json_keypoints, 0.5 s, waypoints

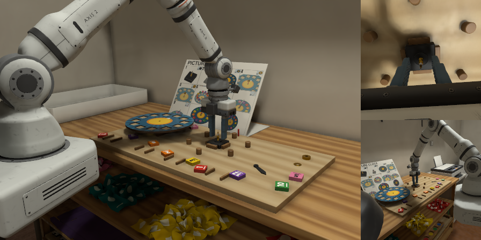R 550 -296 858, 0 0 -100, -33 -95 0, 38. Base. Camera -442 -612 1201, 88 40 -27, 41 -91 -3
{"arm": {"points": [549.2, -296.6, 978.4, 559.1, -269.0, 858.5, 540.2, -323.9, 858.3]}, "base": [0.0, 0.0, 0.000]}

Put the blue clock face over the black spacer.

{"arm": {"points": [598.8, -230.7, 1043.1, 598.3, -217.4, 923.1, 600.9, -245.3, 923.2]}}
